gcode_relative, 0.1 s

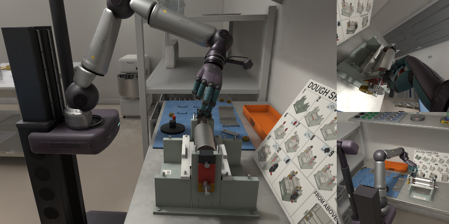R 489 -139 190, -35 -12 -93, 0 -99 12, 20, tips 14 30 124, 23 65 125, 6 65 125, -10 43 56, -22 42 51. Base. Camera 450 -843 439, -9 94 -34, 100 8 -2

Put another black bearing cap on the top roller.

G91 G1 X0.0 Y0.1 Z-1.7 A0.9 B-0.2 C1.0 S5.8
